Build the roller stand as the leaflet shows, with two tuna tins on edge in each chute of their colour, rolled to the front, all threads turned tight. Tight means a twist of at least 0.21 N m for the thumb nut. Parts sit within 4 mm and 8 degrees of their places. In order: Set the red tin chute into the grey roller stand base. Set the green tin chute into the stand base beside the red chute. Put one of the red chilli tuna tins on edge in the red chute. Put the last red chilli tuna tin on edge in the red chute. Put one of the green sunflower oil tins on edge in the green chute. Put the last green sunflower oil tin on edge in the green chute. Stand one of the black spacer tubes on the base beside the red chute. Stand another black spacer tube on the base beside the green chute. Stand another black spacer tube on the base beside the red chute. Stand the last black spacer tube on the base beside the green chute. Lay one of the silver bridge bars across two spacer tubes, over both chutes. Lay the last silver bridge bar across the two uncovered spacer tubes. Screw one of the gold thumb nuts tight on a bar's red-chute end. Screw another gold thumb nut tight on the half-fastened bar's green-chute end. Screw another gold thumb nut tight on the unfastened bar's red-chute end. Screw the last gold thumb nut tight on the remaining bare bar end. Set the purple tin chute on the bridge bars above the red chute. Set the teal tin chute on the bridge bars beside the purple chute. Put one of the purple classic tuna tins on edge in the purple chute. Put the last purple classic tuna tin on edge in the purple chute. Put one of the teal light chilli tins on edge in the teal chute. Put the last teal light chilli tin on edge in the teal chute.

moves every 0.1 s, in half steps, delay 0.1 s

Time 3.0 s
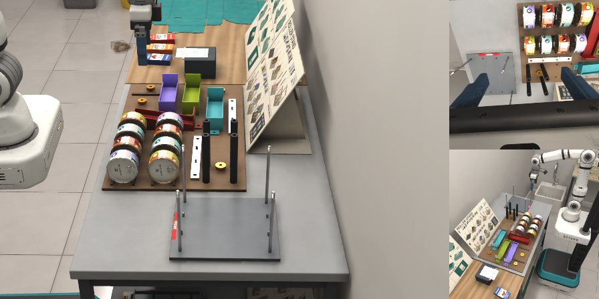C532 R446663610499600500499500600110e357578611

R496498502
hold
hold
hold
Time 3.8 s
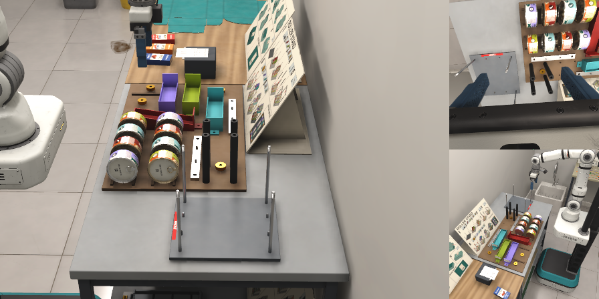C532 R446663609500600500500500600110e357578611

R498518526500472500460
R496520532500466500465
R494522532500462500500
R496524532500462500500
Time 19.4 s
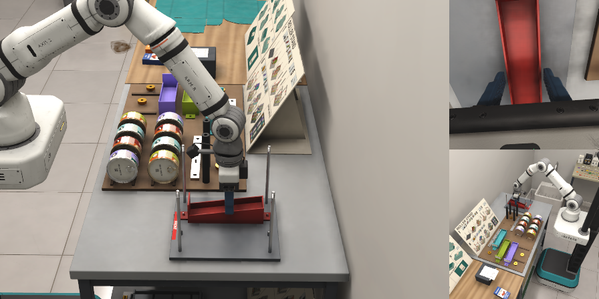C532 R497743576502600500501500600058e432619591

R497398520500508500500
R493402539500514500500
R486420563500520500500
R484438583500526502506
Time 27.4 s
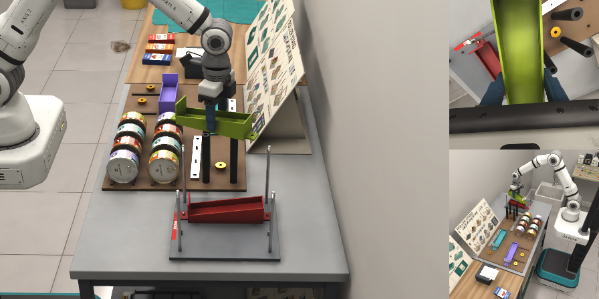C532 R489706598499600501538499593053e413597604

R517498395498472500500
R517500395500472500500
R517504395500472500500
R515522403498474500500
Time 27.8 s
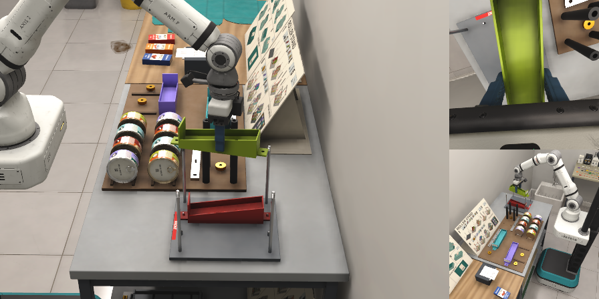C532 R493706575499600501517499599053e417602593

R514542417498478498500
R510562441500484498500
R505576464500490500500
R501584484
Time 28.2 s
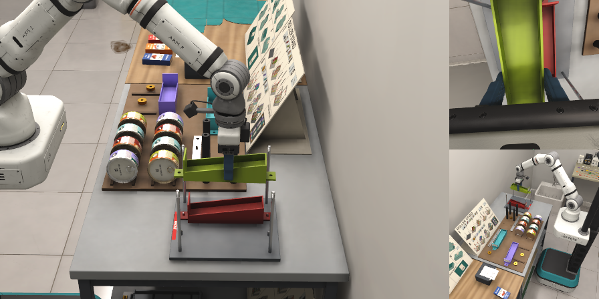C532 R496717559500600501502499600053e424610585

R500584498
R498582502
R498576502
R500554500
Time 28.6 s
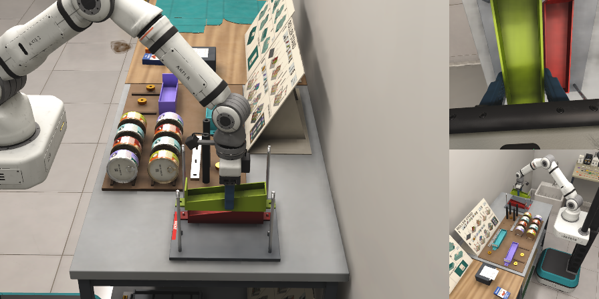C532 R496735558499600500502500600053e430619582

R500530500
R500514500
R498508500
hold
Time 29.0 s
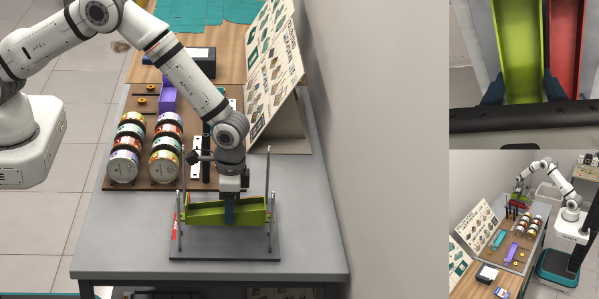C532 R496742558499600500502500600053e432622582

hold
hold
hold
R500520502
R500540502500500498500
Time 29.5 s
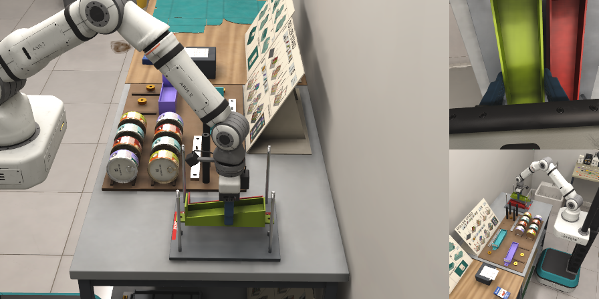C532 R496742558499600500502500600053e433623581

R500542500
R498532500
R498522500
R500518500
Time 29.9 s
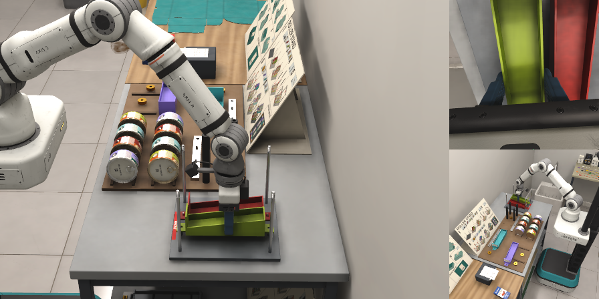C532 R496751558500600500502500600053e435627580

R502516500
R500514500
R498508500
hold
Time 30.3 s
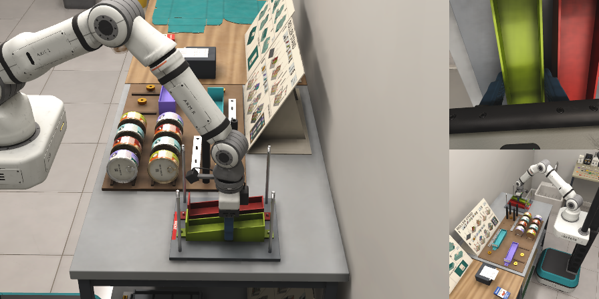C532 R497754558500600500502500600053e436629580

hold
R500500500500500500510
R500500500500500500505
hold
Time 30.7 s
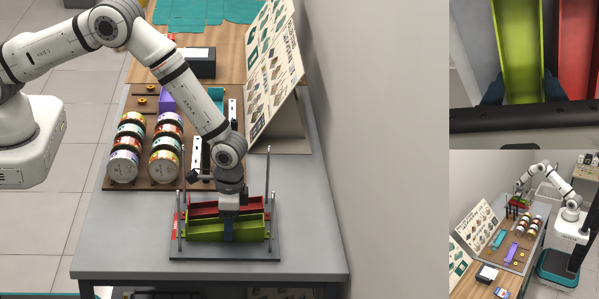C532 R496754558500600500502500600058e436629580

hold
hold
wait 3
R500474500
R500444500
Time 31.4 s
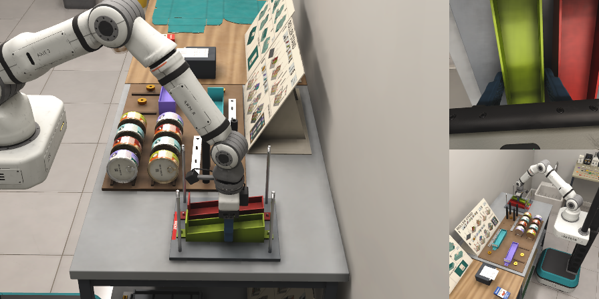C532 R496754558500600500502500600058e435628580

R498416502
R494400504
R487394515
R476398528
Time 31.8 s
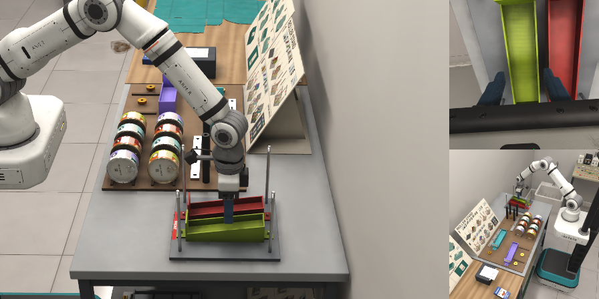C532 R496735559500600500502500600058e427615584

R461410543
R450426556
R441442566
R433454573
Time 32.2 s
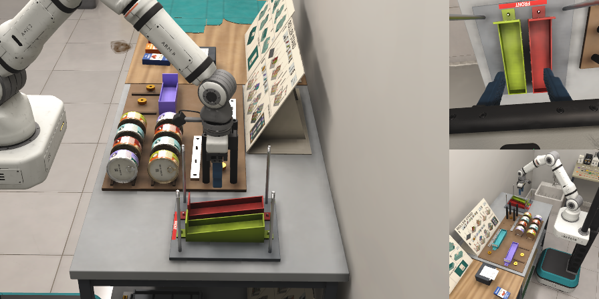C532 R486717569501600500502500600058e415600592

R429462575
R429468577
R429476579
R430484581
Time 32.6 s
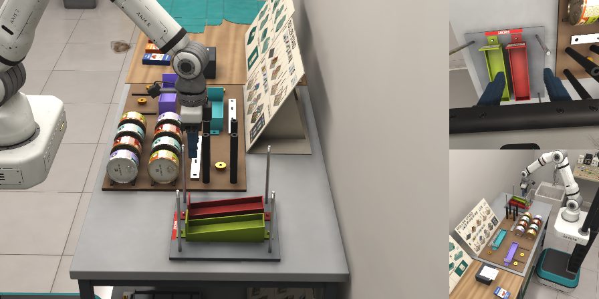C532 R471709585501600500502500600058e400590601

R428496581502498502500
R428506581
R427518579
R429528579
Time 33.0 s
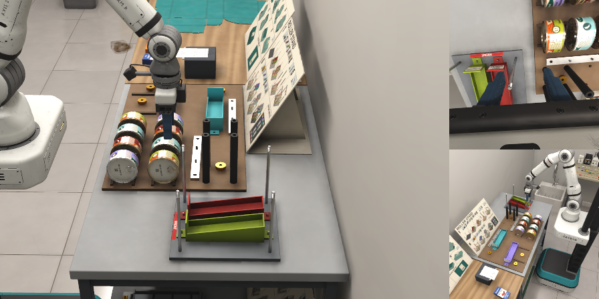C532 R455709603500600500501500600058e389584609

R431536577
R433542575
R433546573
R435548573
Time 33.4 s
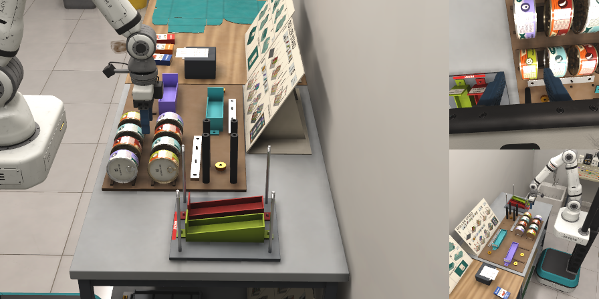C532 R440717619500600500501500600058e387583615

R437546571
R442544564
R461542543
R481538521
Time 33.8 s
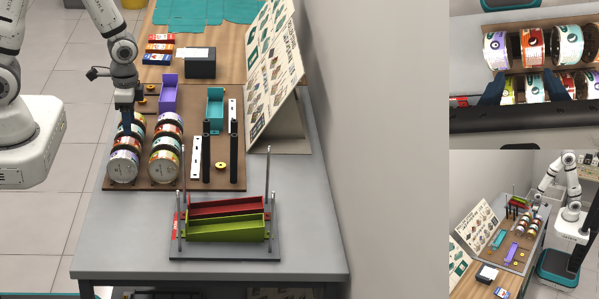C532 R427727633500600500501500600058e390585622

R495524508
hold
hold
hold
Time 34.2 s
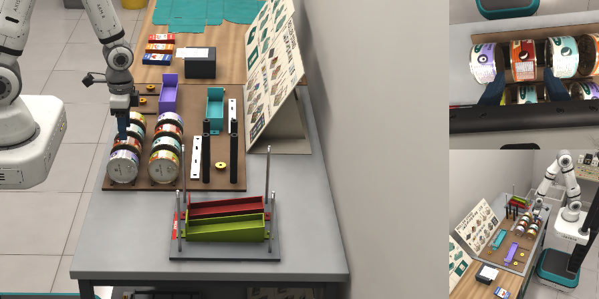C532 R425732635500600500501500600058e393587624

R500526500500498500500
R498550500
R500560500
R500556500
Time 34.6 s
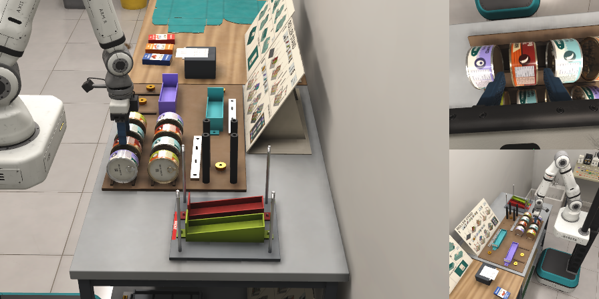C532 R425739635500600500500500600058e403592627

R498540500
R500524500
R500510500
hold
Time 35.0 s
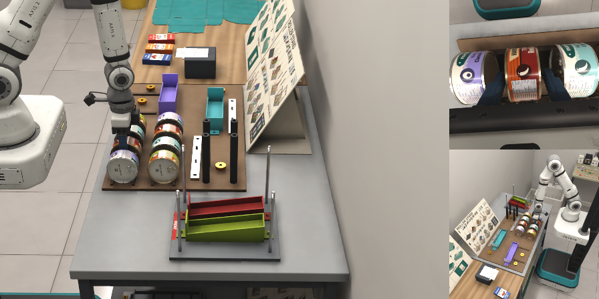C532 R425746635500600500500500600058e410597629

hold
R500498500500500500479
hold
R500500500
hold
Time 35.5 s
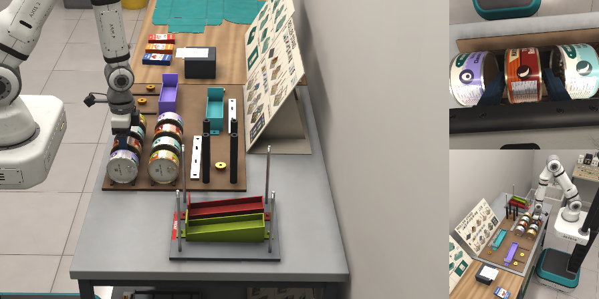C532 R425746635500600500500500600049e410597629

hold
hold
R500500500500500500493
hold
hold
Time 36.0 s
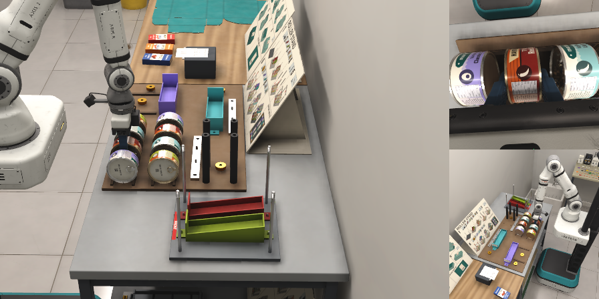C532 R425746635500600500500500600043e410597629

R500474500
R500444500
R498414500
R500396500
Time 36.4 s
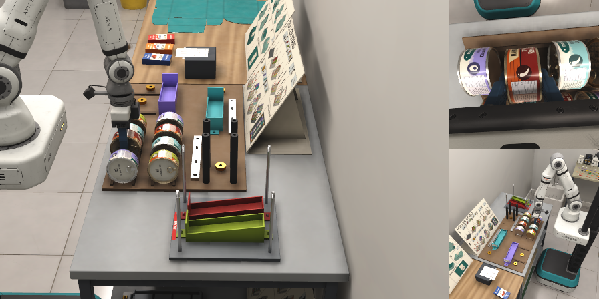C532 R425736635500600500500500600043e398589625

R500388500
R502388498
R511392489
R522400476
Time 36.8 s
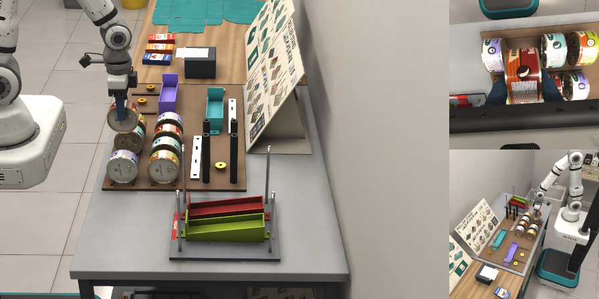C532 R426712634500600500500500600043e372580617

R541418457
R558434442
R567444433
R571450429
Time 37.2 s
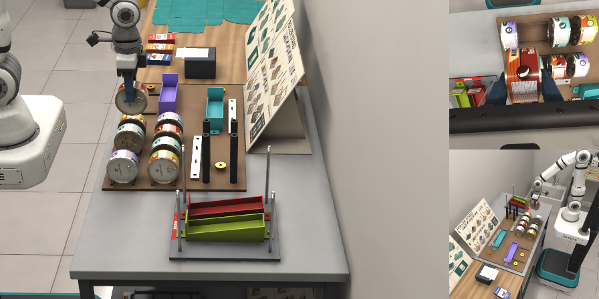C532 R437696623499600501500499600043e366579613

R571458425
R573466423
R577482422
R579498420498502500500
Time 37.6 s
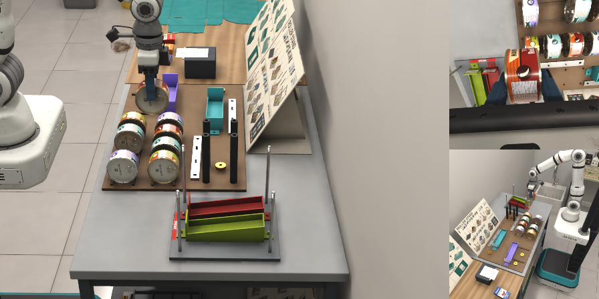C532 R452689607499600501500499600043e375580610

R577516420
R575530423
R573542425
R571550429
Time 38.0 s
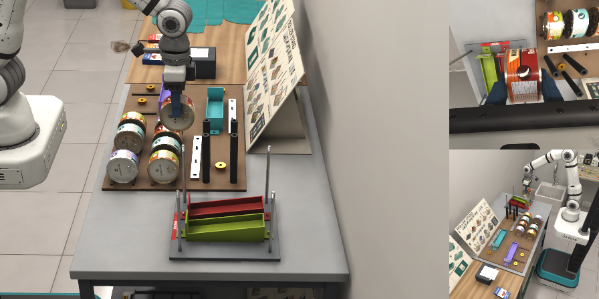C532 R469694590499600501501499600043e392586604

R567558431
R562564435
R547574453
R530582472
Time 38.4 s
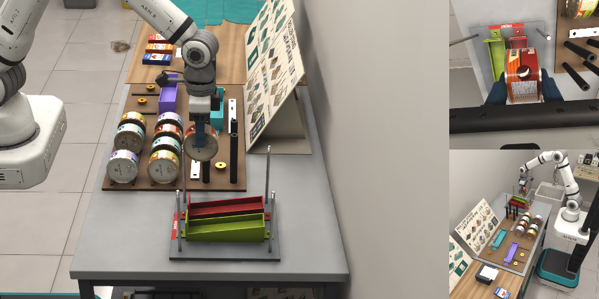C532 R481707577499600501501499600043e409595596

R513590489
R502592498
R498588500
R500580502
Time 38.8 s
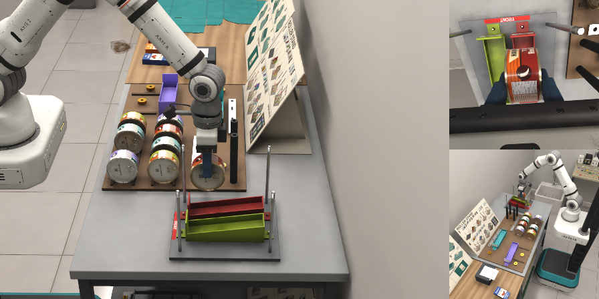C532 R483728575499600500501500600043e419604593

R498558502
R498534500
R498516500
R500508500
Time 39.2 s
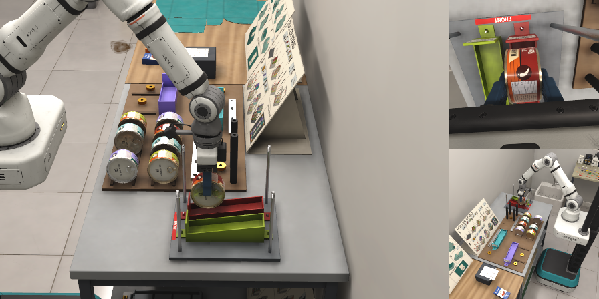C532 R483736576499600500501500600043e424608592

hold
hold
hold
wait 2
R498502500
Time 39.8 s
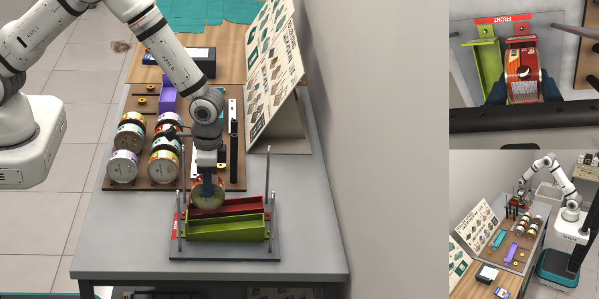C532 R483736576499600500501500600043e424609592

R498506500
R498508500
R500508500502502498500
R500508500
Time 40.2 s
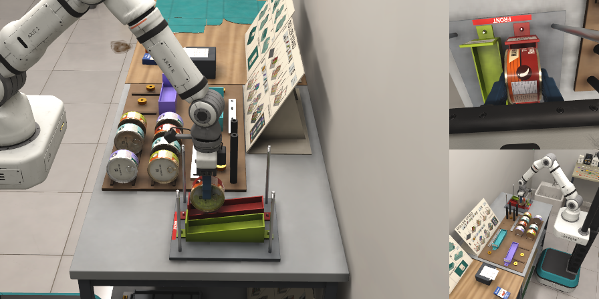C532 R483738576500600501501499600043e425610591

R500510500500500500500
R500510500
R500510500
R498510500
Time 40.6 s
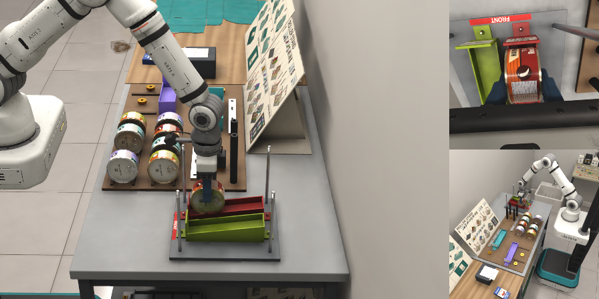C532 R483741576500600501501499600043e426611591

R498510500
R500508500
R500508500
R500506500
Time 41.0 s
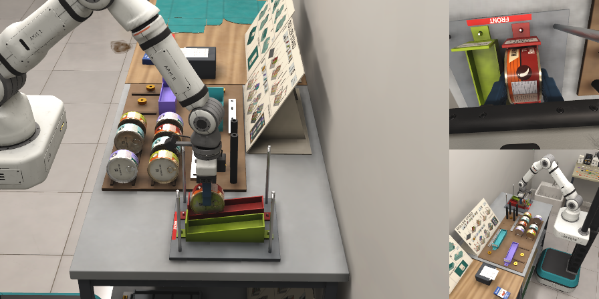C532 R483743576500600501501499600043e427612591

R500498500
hold
hold
R498498500
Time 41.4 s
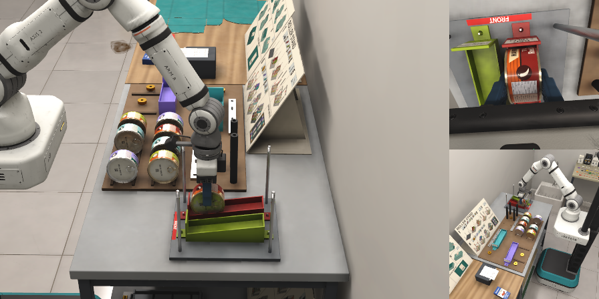C532 R483743576500600501501499600043e427612591

hold
hold
R500500500500500500510
R500500500500500500509
hold
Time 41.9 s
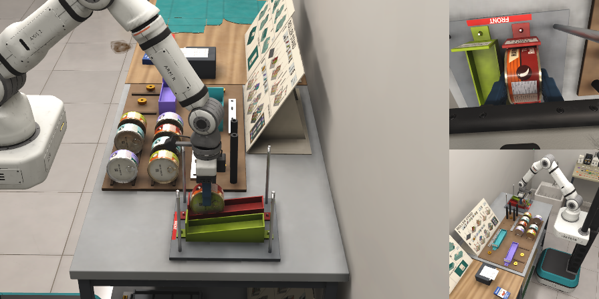C532 R483743576500600501501499600049e427612591

hold
hold
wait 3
R500474500
R500444500
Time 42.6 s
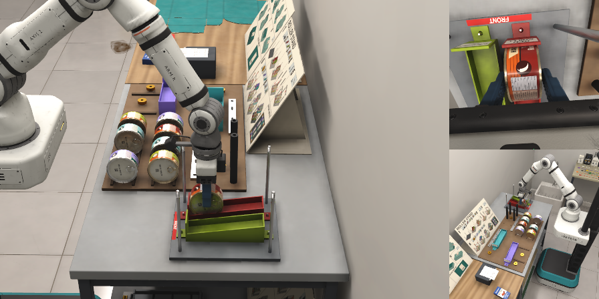C532 R483742576500600501501499600052e426611591

R496418506
R491406519
R483412543
R475426568500500500505
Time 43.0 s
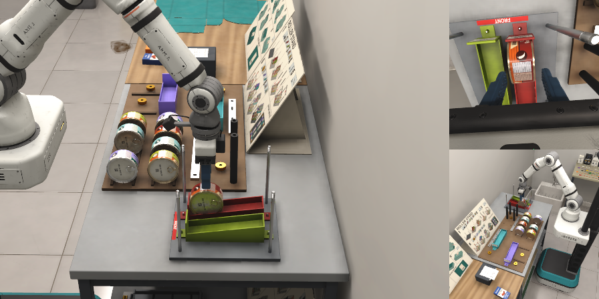C532 R482724578500600501501499600052e416600596

R470438580
R466444587
R466450589
R464456593
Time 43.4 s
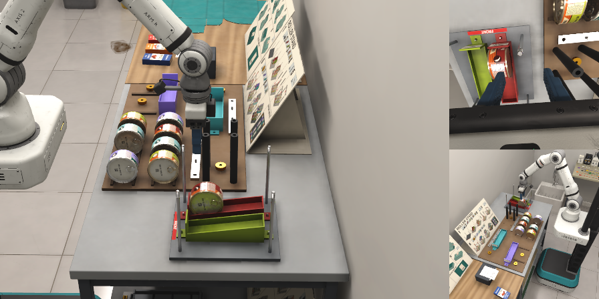C532 R475711596500600500501500600057e404591606

R465470595
R463484597
R463500599
R463514599
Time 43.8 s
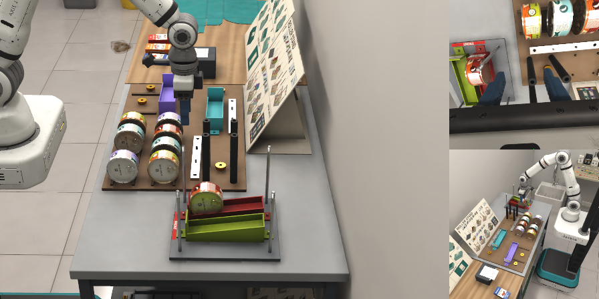C532 R466706619500600500501500600057e396587614

R465530597
R465540595
R464546591
R466552587
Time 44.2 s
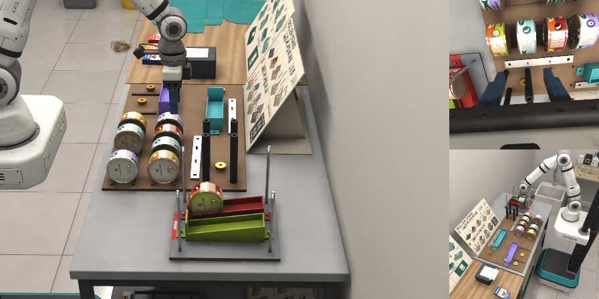C532 R459713638500600500501500600057e396588623

R473564572
R480574556
R488568531
R495550510
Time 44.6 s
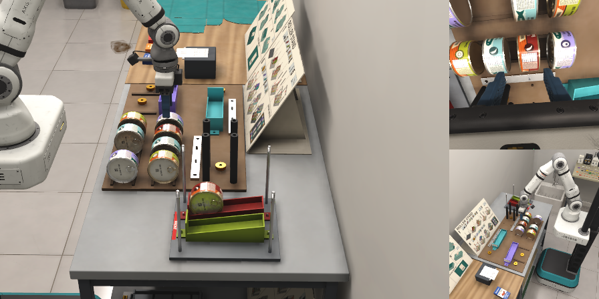C532 R453727652500600500501500600057e404594632

R498526500
hold
R500500500
hold
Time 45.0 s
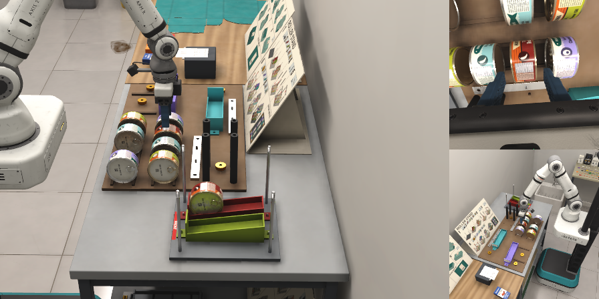C532 R453732652500600500501500600057e407595633

R500504500
R500524500500498500500
R500546500
R502556500
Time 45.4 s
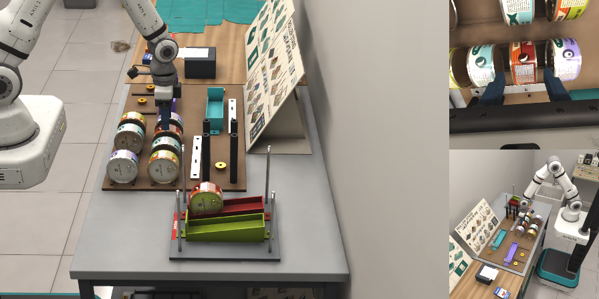C532 R453737652500600500501500600057e410598634

R500554500
R498540500
R498522500
R500508500
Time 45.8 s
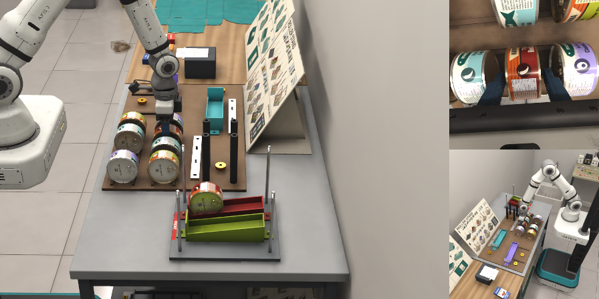C532 R453746652500600500501500600057e416604637

hold
hold
R500500500500500500479
hold
hold
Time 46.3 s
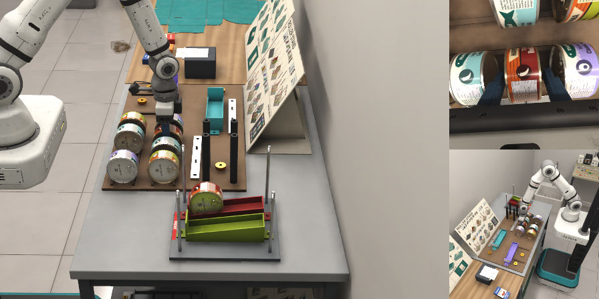C532 R453746652500600500501500600049e417604637

hold
hold
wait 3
R500474500
R502446498
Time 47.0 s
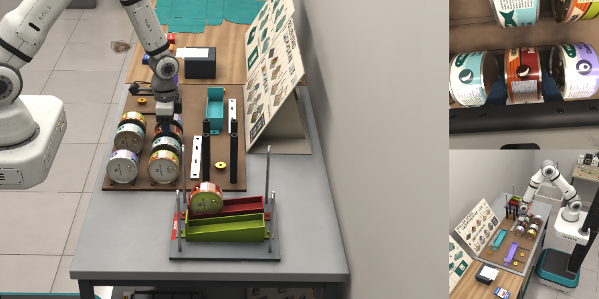C532 R453746652500600500501500600043e415603636

R503416492
R509400483
R520398471
R529406456
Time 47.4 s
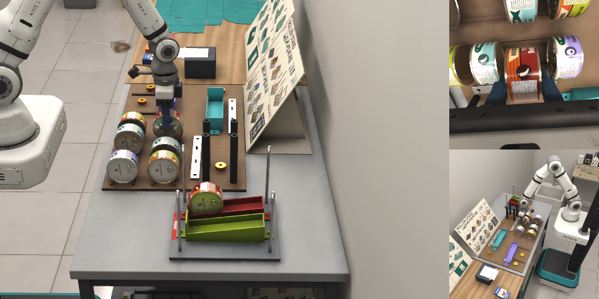C532 R454727650500600500501500600043e403592629

R538420441
R545432431
R551442424498500500500
R554450420
